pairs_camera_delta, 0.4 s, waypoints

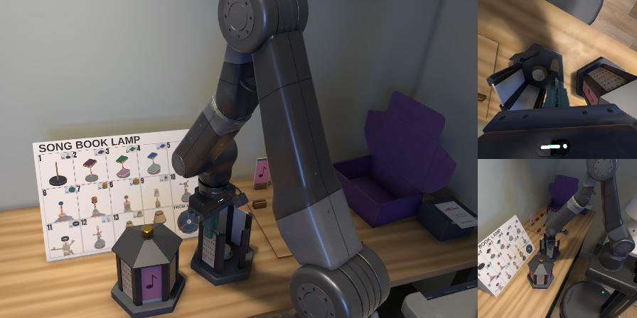R -68 174 1052, -8 86 51, -65 34 -68, 2. Base. Camera 1633, 8 -85 -52

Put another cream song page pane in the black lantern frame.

position x=-1 y=+6 z=+4 rotation rx=+0.0 ry=+0.0 rz=+0.0 grip=+2
